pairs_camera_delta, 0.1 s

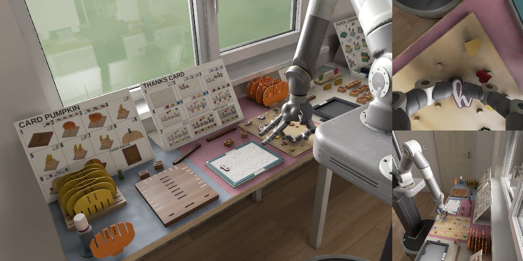R 389 38 1208, 8 86 51, -99 1 14, 11, tips 0 -18 158, 30 119 162, 0 16 160, -30 125 157. Base. Camera 701, -10 -86 -51

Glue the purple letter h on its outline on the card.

position x=+0 y=+0 z=+0 grip=-11 thumb thumb_x=+0 thumb_y=+0 thumb_z=-1 index index_x=+0 index_y=+4 index_z=-4 middle middle_x=+0 middle_y=-3 middle_z=-2 ring ring_x=+0 ring_y=-2 ring_z=+2 | base forward=+0 left=+0 turn_left=+0.0
